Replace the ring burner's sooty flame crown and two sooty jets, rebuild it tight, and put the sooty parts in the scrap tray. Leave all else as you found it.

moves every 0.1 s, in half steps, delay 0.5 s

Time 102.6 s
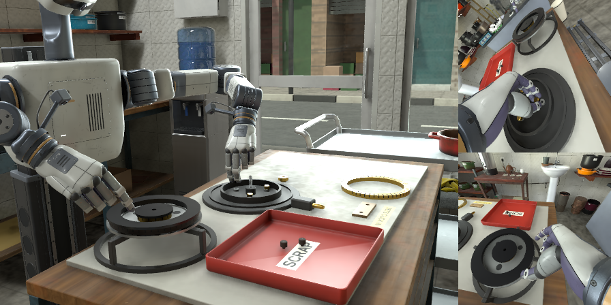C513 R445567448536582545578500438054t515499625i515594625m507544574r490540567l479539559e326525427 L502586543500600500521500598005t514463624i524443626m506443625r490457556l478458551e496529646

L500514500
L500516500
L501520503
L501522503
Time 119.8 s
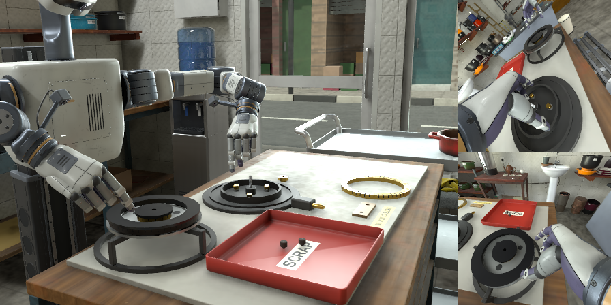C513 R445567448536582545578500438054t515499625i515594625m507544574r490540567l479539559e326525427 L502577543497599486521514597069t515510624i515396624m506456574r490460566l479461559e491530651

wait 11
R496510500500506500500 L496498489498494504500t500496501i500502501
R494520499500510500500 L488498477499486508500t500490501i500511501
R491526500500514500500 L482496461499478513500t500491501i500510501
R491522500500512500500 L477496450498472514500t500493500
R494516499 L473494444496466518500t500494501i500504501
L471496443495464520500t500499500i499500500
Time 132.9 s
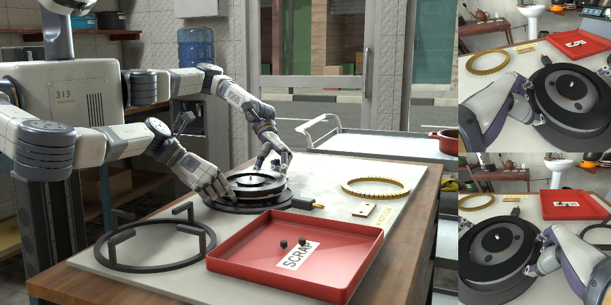C513 R492588521543582538566500425055t515499625i515596626m506543573r490541565l479539559e417541448 L524588556466582454419500559057t515502625i515404626m506457574r490460564l479461558e478530661

R507494494495500506500t500497499i500504499m500500501r500500501 L506494496506500496500t500503499i500496499m500500501r500500501l500500501
Rt500495499l500499501 L506500496
L503500497r500500501
R499500502499500502500 L500500500501500498500
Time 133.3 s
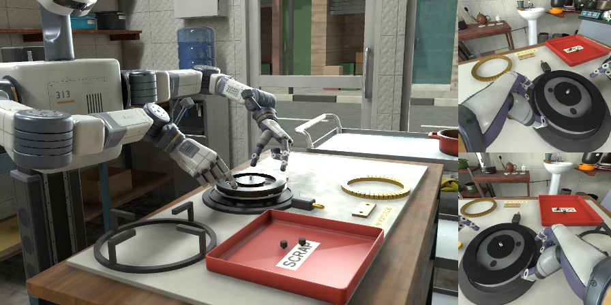C513 R492580521543582537566500425049t515503625i515590626m506544574r490540566l478539559e418536447 L525580556467583455419500559049t515497626i515410626m506457574r490460566l479461559e477530662

hold
R502500501 Ll500500499
hold
hold
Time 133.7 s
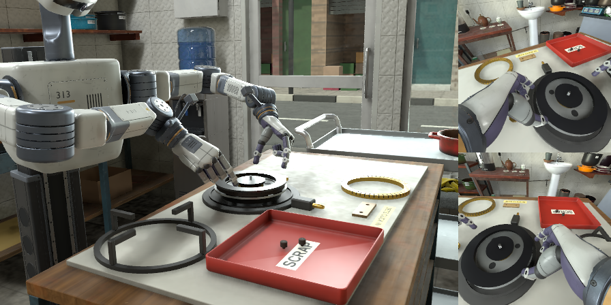C513 R493579520540584535566500425053t515501624i515594626m506544574r490540566l478539560e418535448 L526579555469585457419500559052t515499625i515407626m506457575r490460567l479461560e478530661

hold
R499516502e500504500 L498516499
R499532502e501512503 L498532499501500503500
R500540500e499522502 L500542500
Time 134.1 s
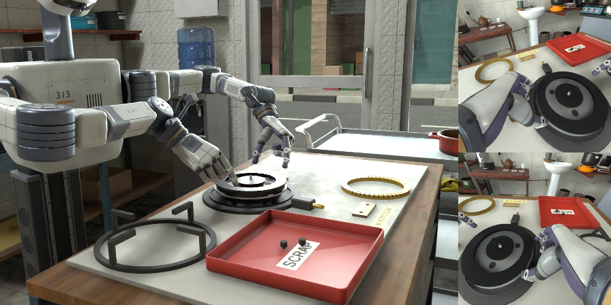C513 R493579520540585535566500425054t515500624i515594626m506544575r490540566l478539560e419535448 L526579556469585457419501559054t515500625i515406625m506457575r490460566l479461560e478530661

R502536501e498520499 L501536498
R510522507e506512507 L493522490
R517510516e513506515 L486508483
R516500518e516502518 L483502484
R513498515e513498515 L486500487
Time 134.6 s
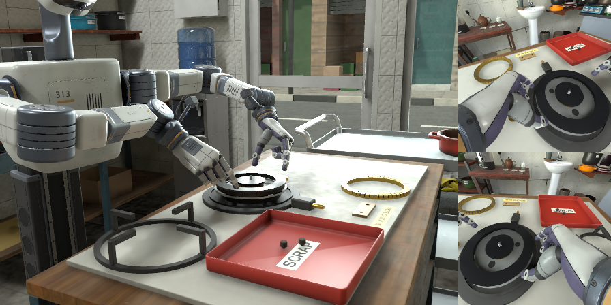C513 R493583520540585535566500425054t515500624i515594626m506544575r490540566l478539560e419537449 L525583555468585457419500559054t515500625i515406625m506457575r490460566l479461559e479530660

R509498513501498498500 L487500490
R509498513501498498500t502501501 L486498487
Rt503501501i503498501 Lt503500500i503503501
Rt505501501i505497501 Lt504500500i504503501
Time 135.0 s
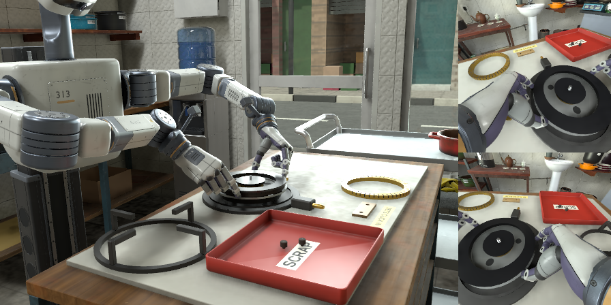C513 R495587522539585535566500425055t515499624i515594625m506544575r490540566l478539560e421539451 L524587553468585458419499559054t515500625i515406625m506457575r490460566l479461559e480529659

R505500509t506502501i505495501 Lt506500500i506505501
Rt505502501i504496502m500500499r500500499l501500499 Li506505502
Rt504502501 Lt507499501i507506502
R504494511i503497501m500500498r500500498 L491492491t507499501i507506502
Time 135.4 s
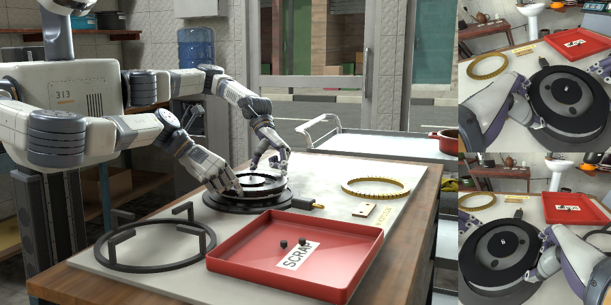C513 R496586523540585535566500425057t511498624i511597624m506544575r490540566l478539560e422538452 L523586552469585457419499558056t511501624i511403624m506457575r490460566l479461559e481530659

R504482511l500501499 L491480491t507499501i507507502
R505464509 L491462491t508498501i507508502
R503444508 L491446491i507508502
R500442504e500466496 L489446491i506508502
R496454498 L485458484t505496501
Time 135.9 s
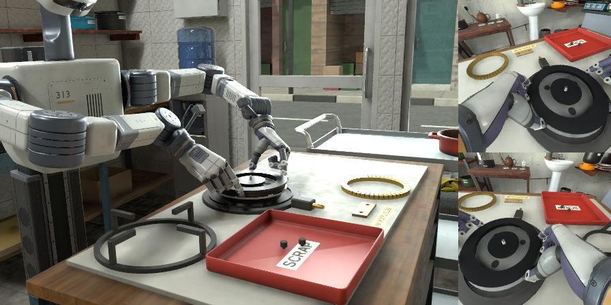C513 R496586523540585535566500425057t510498624i511598625m506544573r490540565l479539559e422538452 L523586552469585457418499558057t513502624i513403624m506457575r490460566l479461559e480529660

R486472483 L475476469t504495501i504508502
R472486461501494498500 L458488448500502500500t502497500i502506501m500500499
R458492437501492498500e439492440 L439494426500498500500t499498500i499504500r500500499
R446496421501490498500e416490425 L424498411500496500500i499503500m500500498r500500498l500500499
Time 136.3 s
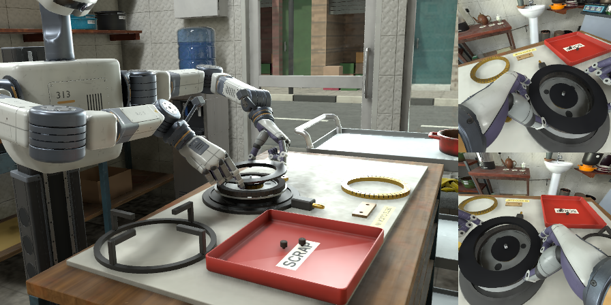C513 R496578523540585535566500425059t510498624i511599624m506544572r490540565l479540558e422534452 L522578552469585457418500558058t516503624i516404625m506457575r490460566l479461559e479529660

R439496411500490500500e401492422 L420498405500496500500t500498501e540502470
R434500409500490500500e388496423 L419500402500498500500e541502463
R436498409500490500500e380496430 L421498403500496500500i503503501e583502413
R435500407500490500500e371494440 L420500400500496500500e591502392
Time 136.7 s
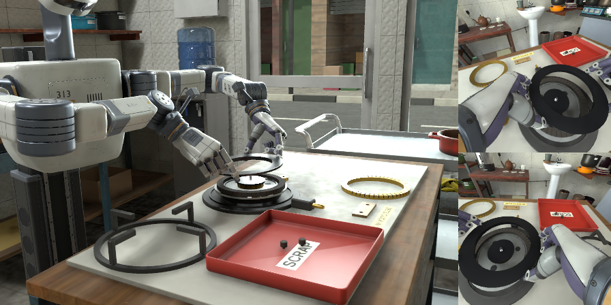C513 R491575516539585535567500426059t510498624i511599624m506544572r490540565l479540558e415532445 L517575545469585457418499557058t515503624i515405625m506457574r490460566l479461559e483529658

R436498408500492500500e367492449 L420498400501496498500
R435500407501492498500 L419500402500496500500
R436498409501490498500 L421500403500496500500
R436498409500490500500e360490480 L419500402498496499500e562510339
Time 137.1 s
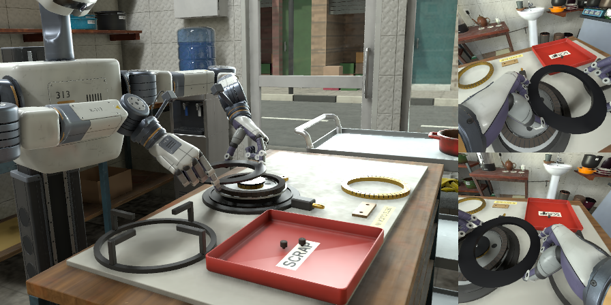C513 R479575498538585537570500429059t511498624i511599624m506544572r490540565l479540558e395531430 L503575528471585455415499553058t513503624i512404624m506457573r490460565l479461558e495530646

R436498409500490500500e363484493 L419500402498496499500e548504331
R434498409500490500500e367486503 L419500402498496499500
R439500416503490499500 L425500409500496500500
R447500423501490498500 L432500417500496500500
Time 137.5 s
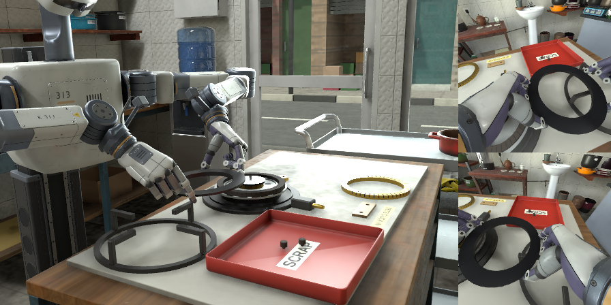C513 R467575479536585539573500432059t511498624i511599624m506544572r490540565l479540558e369531422 L489575510473585455413499549058t513503624i512403624m506457573r490460565l479461558e511532623

R459506444 L446506436
R474512466 L464512458498500499500
R488518488 L481518478
R497522501 L492524490
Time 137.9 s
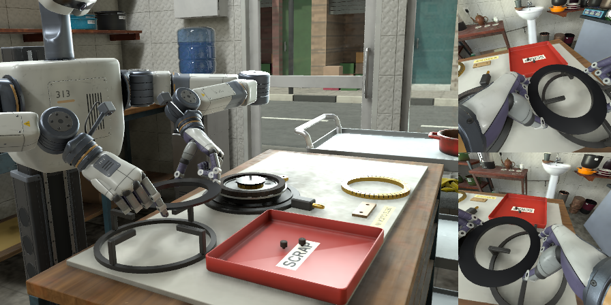C513 R454576461534585540576500435059t511498624i511599624m506544572r490540565l479540558e343528422 L475576493475585453411499546058t513503624i512403624m506457573r490460565l479461558e517533592

R501522507 L494524493
R501520507 L495520496
R501512507 L495514496
hold
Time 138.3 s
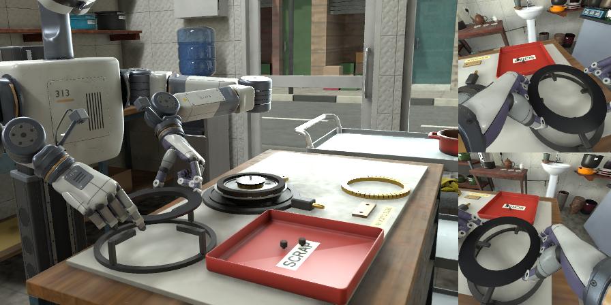C513 R448578452534585541578500437059t511497624i511599624m506544572r490540565l479540558e333529424 L468578484476585453410499544058t513503624i512403624m506457573r490460565l479461558e516536577

R503500508
hold
hold
R503502508t504505501i504493502 L497500497t502496501i503506502
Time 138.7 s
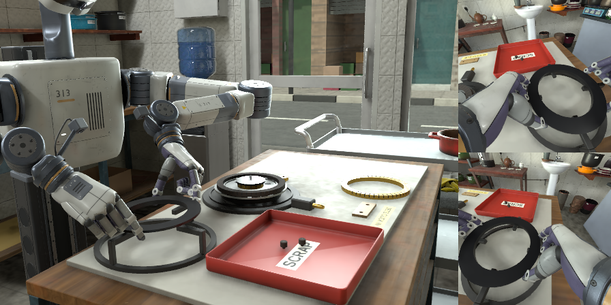C513 R448582452534585541578500437059t511497624i511599624m506544572r490540565l479540558e333531425 L468582484476585452410499544058t513503625i512403624m506457573r490460565l479461558e516539576

R501504507t504512501i504486503m500500499r500500499l500500499 L497502497t502491501i503511502m500500498r500499499l500500499
R498502499t504520501i504478503m500500497r500500497l500500498 L503502503t502484501i503518502m500500497r500500497l501500497
R493500490t504523501i504476502r500500498 L508500510t503481501i504521502r500500498l501500498
R491496485t504512501i503487501m500500499 L510496516t503490501i503512502m500500499e505490524
R487492485t502492500i501508500m500500503r500500502l501500502e485488504 L510492518t502506500i501494501m500500503r500500502l500500502e504484521
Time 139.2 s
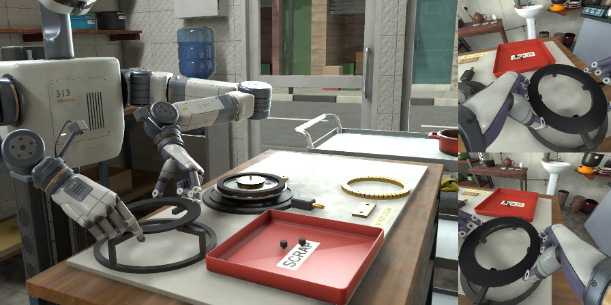C513 R448582452534585541578499437058t511498624i512599624m506544572r490540565l479540558e333531425 L468582484476585452410499544058t513503625i512403624m506457573r490460565l479461558e516539577

R490474489t501479499i500520499m500500504l500500502 L507474514t500518499i500482499m500500504l500500503
R495456496t501494499i500505499r500500502 L505458509t500511498i500489498
R506456505t500494499i500504499m500500502r500500502l500500502 L509456509r500500502l500500502
R518468513499500502500t500498499 L518468513503500499500
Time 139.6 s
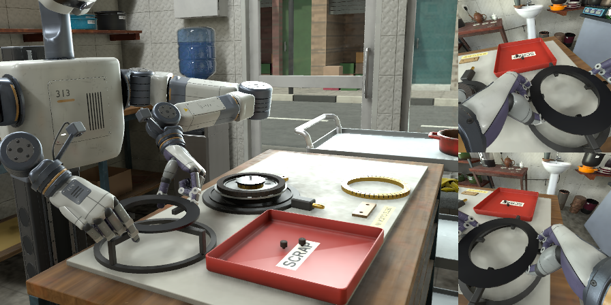C513 R447583450534585541578500438030t514516626i515578627m506544570r490540562l478540556e331531425 L469583486476585452410499544034t514487626i515420627m506457570r490460562l479461556e516539580

R541484532i500504499 L541482532
R565492551497500503500 L562492548503500497500
R584496571497500503500e620492477 L581498568503500497500e492484624
R593498581496500505500e639490484 L590500578505500498500
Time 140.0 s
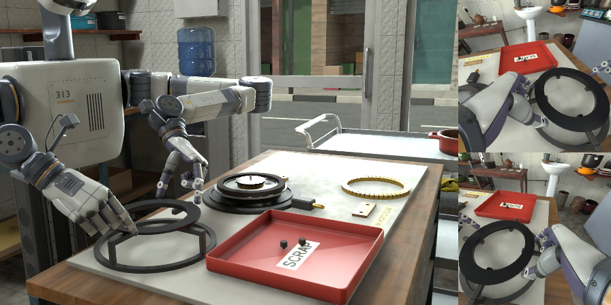C513 R446576449534584541578499438048t515503625i515590626m506544574r490540565l478539559e329528426 L471576488476585452411500545055t515501624i515406625m506457574r491460565l479461559e517534582

R590500587496500505500e641492494 L591500585505500498500
R586500592494500504500e643496505 L587500590505500498500
R582502594495500502500e639496517 L581502594505500498500
R579500597495500502500 L575500596505500498500
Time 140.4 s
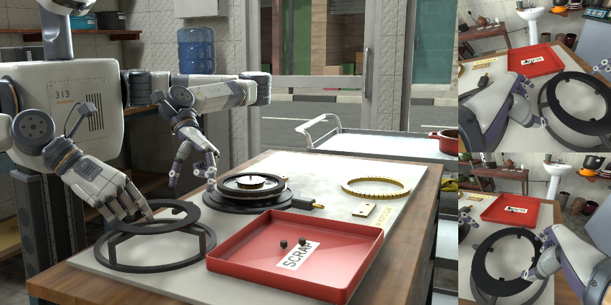C513 R456574457532586540578500438054t515499624i515594625m506543574r490540566l479539560e344527422 L481574496477586454411500545055t515501624i515406625m506457574r491460566l479461560e517532598

R572506603496500505500 L569506599506500496500
R566512607496500505500 L565512604
R560516610495500502500e623502558 L559516608505500498500
R555518611495500502500 L554518610505500498500
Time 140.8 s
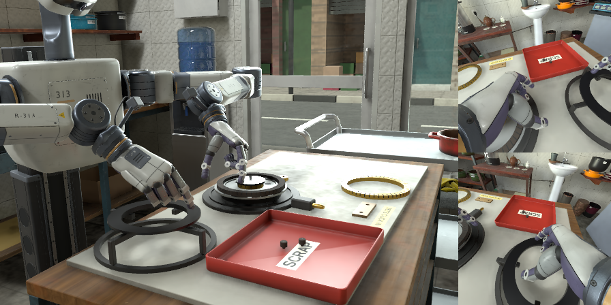C513 R473574474530588538578500438055t515499624i515594625m506543574r490540566l479539560e372525423 L498574513478588457411500545055t515501624i515406625m506457574r491460566l479461560e509530625

R551518611495500502500 L548518607506500496500
R545516604497500503500e597508577 L544516601
R535512584 L534514581503500497500
R524510559497500501500 L524510559503500499500
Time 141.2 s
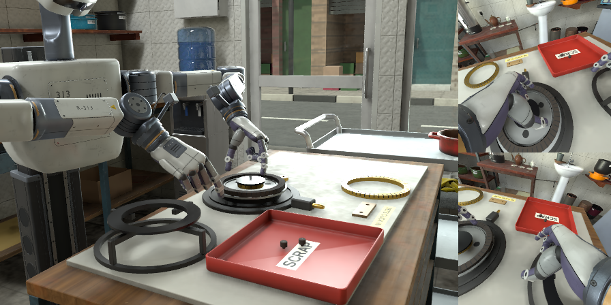C513 R486576494527590535578500438055t515499624i515594625m506543574r490540566l479539560e397526432 L511576533480589460411500545055t515501624i515406625m506457574r491460566l479461560e495530647

R511506529 L510506531
R504502511
hold
hold
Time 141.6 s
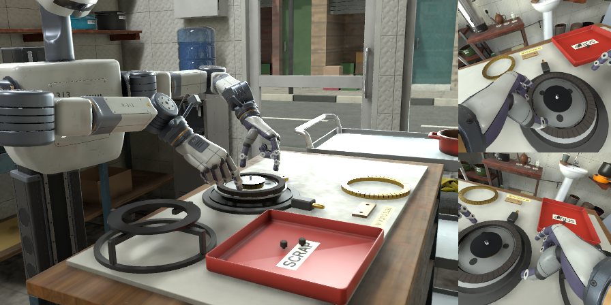C513 R495579514526591533579500438055t515499624i515594625m506543574r490540566l479539560e416527445 L520579552481591463410500544055t515501624i515406625m506457574r491460566l479461560e479529660

hold
hold
hold
R501514498 L503512499
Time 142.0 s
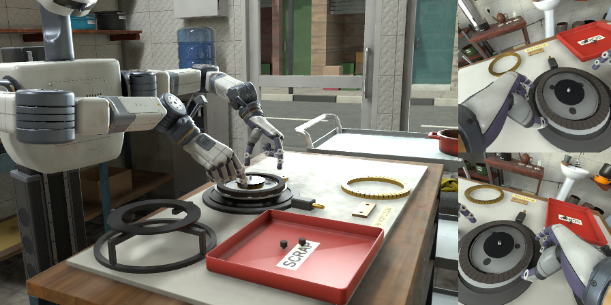C513 R497580518526591532578500438055t515499624i515594625m506543574r490540566l479539560e419528449 L521580556481591463411500545055t515501624i515406625m506457574r491460566l479461560e476529662

R502526496501500503500 L503526497501500498500
R502534496 L503534499
R502530501 L501530498
R508520510e511508514 L496520489
R513508519e517500521 L489508480e518506490
R515500520 L488500479
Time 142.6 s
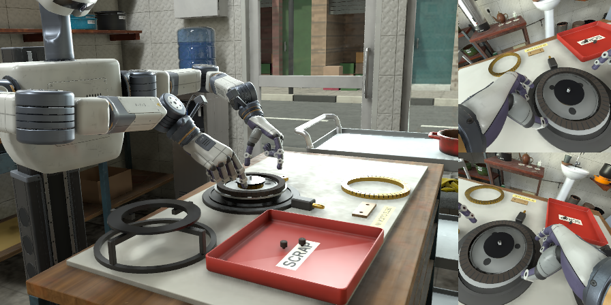C513 R497581518526591532579500438055t515499624i515594625m506543574r490540566l479539560e419529449 L521581556482591463411500545055t515501624i515406625m506457574r491460566l479461560e477529662

R508500517 L489500486
R506498516 L488500488t502499501
R505500518t505502501 L487500485t504499501i503502501
R506500516t506502501i504498501
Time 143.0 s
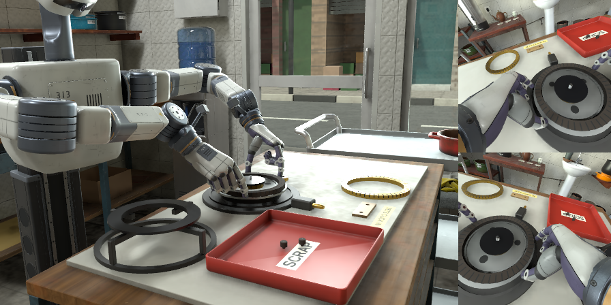C513 R498586519525591532579501438055t515499624i515594625m506543574r490540566l479539560e421531450 L521586555482591464410500545055t515501624i515406625m506457574r491460566l479461560e479528660

Rt507503501i505496502 Lt507498501i506504502
Rt509504501i506495502 Li507506502
Ri507494502 Lt508497501
Rt510505501 Lt509497501i508507502
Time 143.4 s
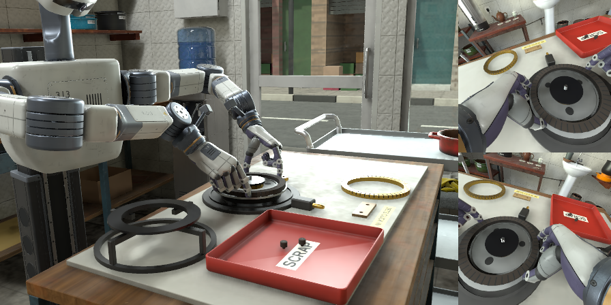C513 R499586521525592532578501438057t511497624i512596624m506543574r490540566l479539560e422531452 L519586553483592464410500544057t511502624i511403624m506457574r491460566l479461560e480529660

R504492511t511505501i508493502 L492492490t509496501i508508502
R506476511t512506501i508492502 L491476487t510496501i508509503
R505454513 L491456487t510496501i508509503
R504436515t512506501i507491502e502462505 L488438488t510496501i508511503
R501436512i508489503 L487438485t505497501i505507502l500500499
R505448504t513506502 L490452478t503498500i503505501m500500499r500500499
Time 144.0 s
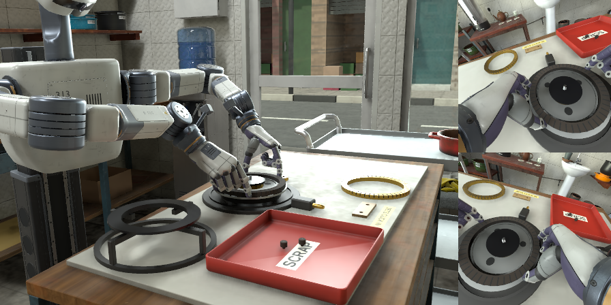C513 R499586521525592531578501437058t511497624i512597624m506543574r490540566l479539560e422531453 L519586553483592464410500543058t512502624i512402624m506457574r491460566l479461560e480529660

R509472484t513507502i507488503 L496474456i503505501
R518488455i507487502 L503488429l500500499
R524496427t504504500i503495501m500500499l500500499 L509496403
R526500409t501503500i501497501r500500499e458504457 L512502385
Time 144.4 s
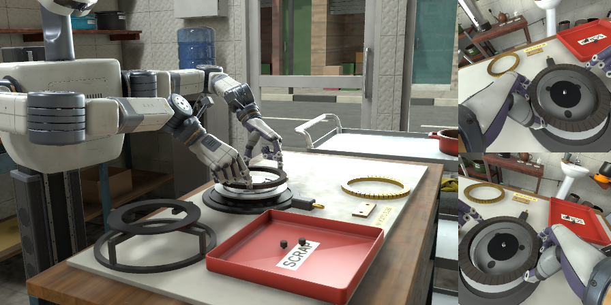C513 R499578521525592531577501437058t512498624i513598624m506543574r490540566l479539560e422526452 L520578553483592464409500543058t513501624i513401625m506457574r491460566l479461560e479529660

R528504399t500503500m500500498e457504459 L515506375
R528506394i502497501e456506461 L516508373
R528508394e460508467 L517510376t503499501m500500499r499500499
R526510393 L517512374e569500382
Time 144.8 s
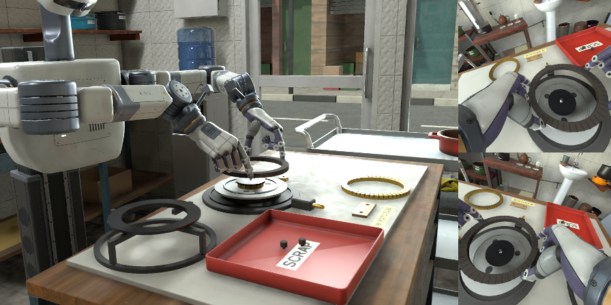C513 R501574514525592531577501437058t515497625i515597625m506543574r490540566l479539560e418525447 L521573546483592464410500543059t510501623i511398623m506457573r491460565l478461559e489529653

R526510393 L517512374t503498501e559498380
R526510393 L517510374e548494379
R527514396 L516512378
R527512396 L518512378
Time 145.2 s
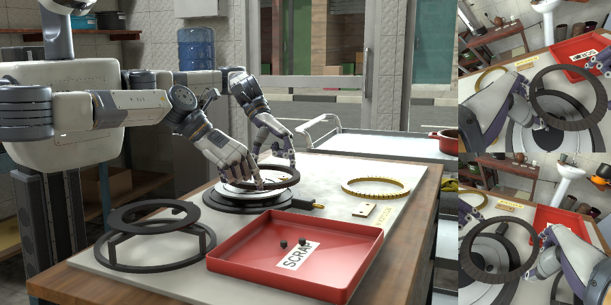C513 R506575493524592531578501437058t511498624i511600624m506544572r490540565l478539559e409526439 L526575524483592464410500543059t511502624i511399623m506457573r491460565l478461558e505530633

R528512394 L518512378
R529512392 L517512376
R528512399 L515512379e505506386
R525512410 L514512392e499506396
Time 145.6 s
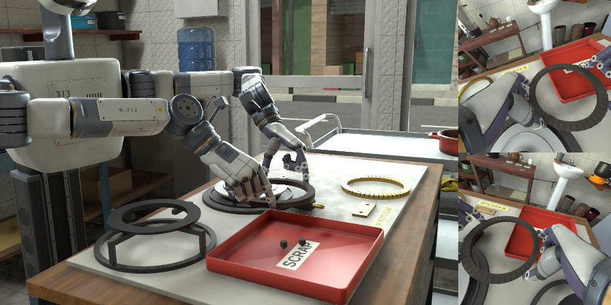C513 R510578471524592532578501437058t511498624i511600624m506544572r490540565l478539559e403528435 L530578502483592464410500543059t511502624i511399623m506457572r490460564l478461558e515530611

R521512435 L509512416e495508419
R513518462 L501516444e494512445
R510524487499498497500 L497524468e495516472
R505534502 L494534484e497514481
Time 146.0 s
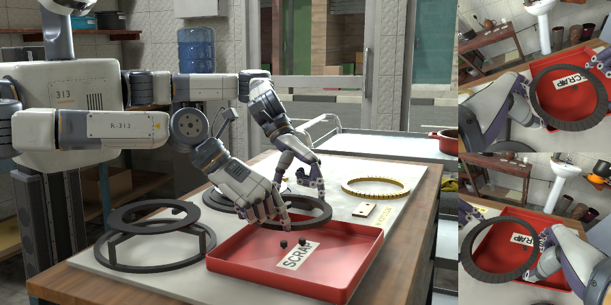C513 R515581449524592532578501437058t511498624i511600624m506544572r490540565l478539559e402532434 L535581480482592465410499543059t511502624i511400624m506457572r490460564l478461558e517532589

R505536509 L493538490e498518490
R504530511 L493530492
R504522511 L493522492
R503518512 L492516494
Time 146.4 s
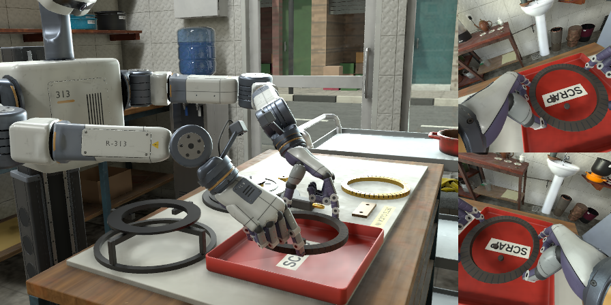C513 R518584436524592532578501437058t512498624i511600624m506544572r490540565l478539559e404535436 L538584467483592465410500543059t511502624i511400624m506457572r490460564l478461558e517534578

R503512512 L492512494
hold
R506504511
hold
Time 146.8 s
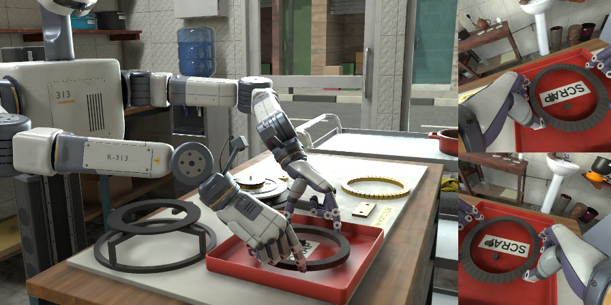C513 R518591435525592531577501437058t512498624i511600624m506544572r490540565l478539559e404538436 L538591466483592464410500543059t511502624i511400624m506457572r490460564l478461558e516536577

R506504511
R504504511
R503504503 L498504499
R501504494r500500499l501500499 L506504505t502498500i503504501
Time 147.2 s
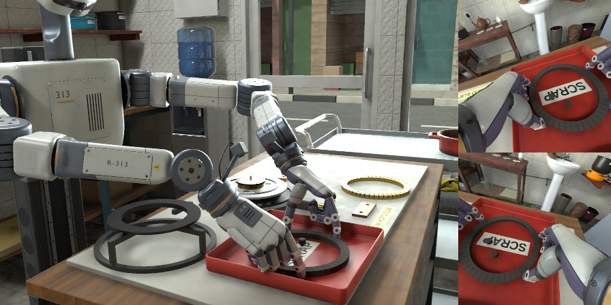C513 R518593435525592531577501437058t512498624i511600624m506544572r490540565l478539559e404539436 L538593466483592464410500543059t512502624i511400624m506457572r490460564l478461558e516537577

R495502487t502501501i504496502 L509502513t500499500i501501500
R490498484t501499501i503499501m500500501r500500501l500500501 L510498516t498501500i499498500
R491482487t500497500i501501500m500500502e489484491 L507480514t497503500i498495499
R493460490 L505458509
